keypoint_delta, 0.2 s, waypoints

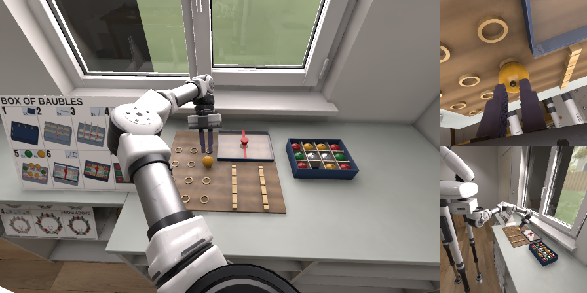R -46 498 481, 6 75 -65, 99 -13 -6, 15. Base. Head 16 45. Camera 560, 0 71 71, 100 0 0

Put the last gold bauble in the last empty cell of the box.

R500508495501499499501499499 B500500500
